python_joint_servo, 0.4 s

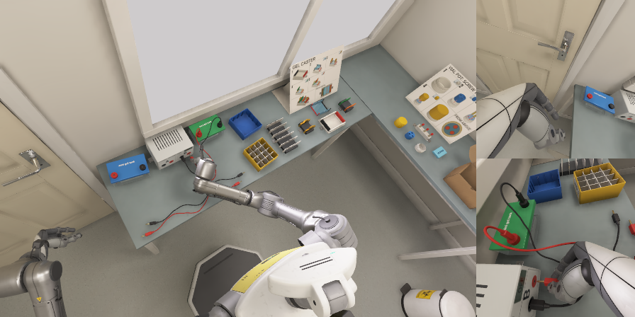R joints 29 7 -37 90 -3 -96 164, 681 -79 822, 65 36 -67, -15 -80 -58, 0, tips 17 41 133, 18 63 135, 7 48 68, -11 47 60. L joints 9 62 10 110 79 -81 65, 567 461 1021, -2 -72 -70, -83 -38 41, 10, tips 15 -32 134, 16 -69 135, 7 -46 79, -11 -43 71. Torso joints 754. Base. Camera 238 218 2029, 25 -37 -89, -54 -82 18
right.servo_j([0.511, 0.117, -0.652, 1.568, -0.052, -1.684, 2.866])
right.gripper.move(0.000)
right.move_thumb(0.017, 0.041, 0.133)
right.move_index(0.018, 0.063, 0.135)
right.move_middle(0.007, 0.048, 0.068)
right.move_ring(-0.011, 0.047, 0.060)
left.servo_j([0.164, 1.076, 0.176, 1.920, 1.377, -1.420, 1.127])
left.gripper.move(0.010)
left.move_thumb(0.015, -0.032, 0.134)
left.move_index(0.016, -0.069, 0.135)
left.move_middle(0.007, -0.046, 0.079)
left.move_ring(-0.011, -0.043, 0.071)
torso.move(0.754)
base.move(0.000, 0.000, 0.000)

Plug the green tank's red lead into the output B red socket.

right.servo_j([0.546, 0.122, -0.649, 1.519, -0.026, -1.660, 2.870])
right.move_thumb(0.021, 0.077, 0.115)
right.move_index(0.024, 0.026, 0.115)
left.servo_j([0.165, 1.076, 0.174, 1.919, 1.377, -1.420, 1.126])
left.move_thumb(0.016, -0.032, 0.134)
left.move_index(0.016, -0.068, 0.135)
left.move_middle(0.007, -0.047, 0.079)
